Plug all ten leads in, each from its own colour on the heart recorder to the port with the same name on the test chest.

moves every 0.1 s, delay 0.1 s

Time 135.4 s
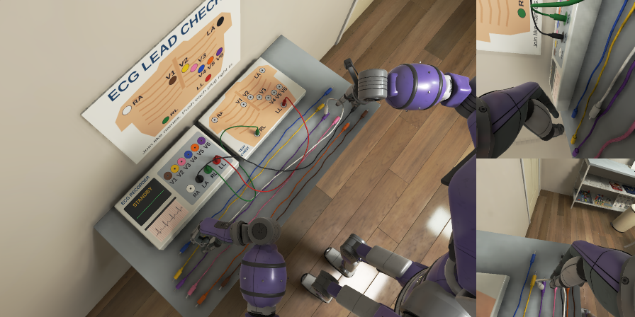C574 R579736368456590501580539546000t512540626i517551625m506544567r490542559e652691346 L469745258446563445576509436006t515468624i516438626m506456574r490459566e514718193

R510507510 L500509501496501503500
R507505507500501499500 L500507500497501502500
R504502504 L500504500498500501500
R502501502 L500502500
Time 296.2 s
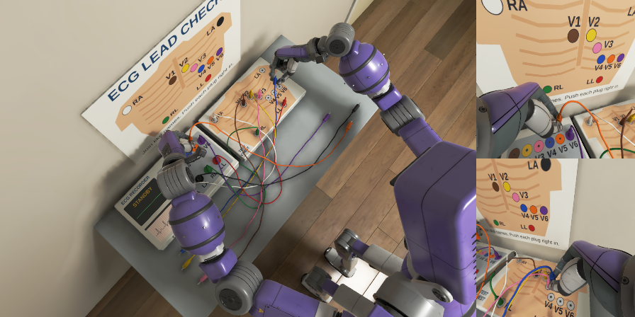C574 R526726382466585459423500563000t514536624i516558625m507545563r490543556e615720347 L461723331535585540575501434000t514464624i517442625m506455563r490457556e497707233

hold
R500501500
R499505500 L500505501
R498510500 L500510502501500499500
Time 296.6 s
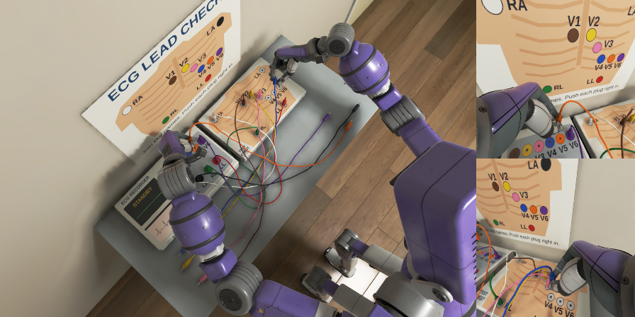C574 R526727382466585459423500563000t514536624i516558625m507545563r490543556e615720347 L461723331534585540575501434001t514464624i516442625m506455563r490456555e497707233

R497517500499500501500 L499517503
R496522500498500502500 L499522503501500499500
R496524499 L500525504501500498500
R496524499499500501500 L500524505502500498500
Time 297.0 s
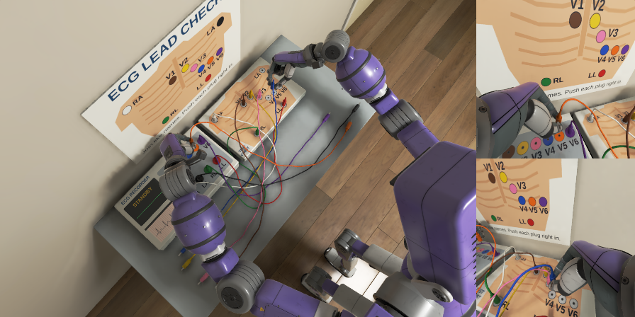C574 R525735382465583457423500563000t514536624i516558625m507545563r490543556e615723345 L461731332536584541575500434001t514464624i516442625m506455563r490456555e498710233

R497521499499500501500 L499520504
R498514500499500501500 L499514502
R499508500 L500508501
hold
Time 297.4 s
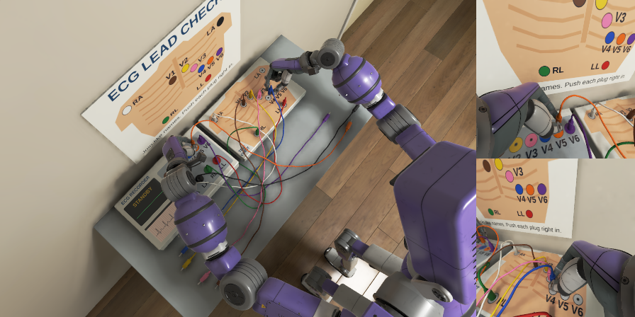C574 R523742382464582456423500563000t514536624i516558625m507545563r490543556e615726343 L461739333537583542575500434001t514464624i516442625m506455563r490456555e500714234

Rt500509497
hold
hold
hold
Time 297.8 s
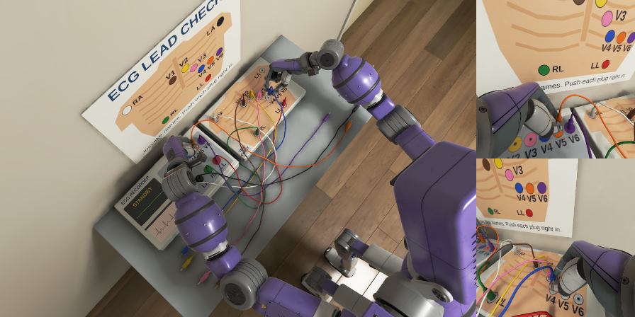C574 R523743381464582456423500563001t512536624i516558625m507545563r490543556e615727343 L461739333537583542575500434001t514464624i516442625m506455563r490456555e500714234

hold
hold
hold
hold
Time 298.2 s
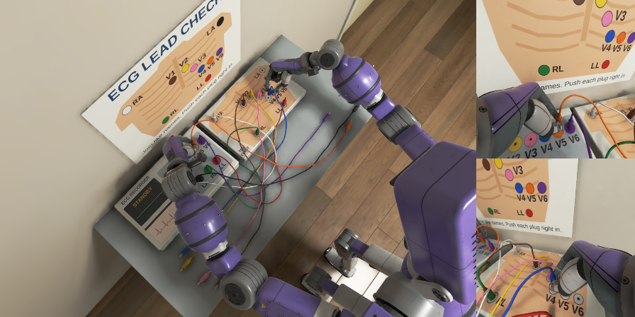C574 R523743381464582456423500563001t512536624i516558625m507545563r490543556e615727343 L461739333537583542575500434001t514464624i516442625m506455563r490456555e500714234

hold
R500501500499500500500t503509498 L500501500501500499500
R499502500498500499500 L499503500
R498504500498500499500t503510497i502490497 L499505500501499499500
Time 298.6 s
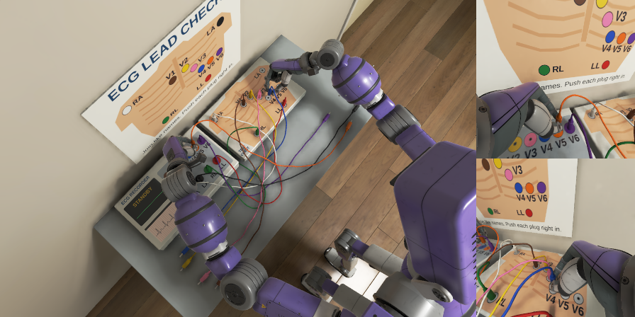C574 R523743381464582455423501563001t513536624i516558625m507545563r490543556e615727343 L461739333538582543575500434001t514464624i516442625m506455563r490456555e500714234

R499505500497500499500 L500506500502499498500
R499504500497500498500 L500505500
R499503500 L500504500
L500502500
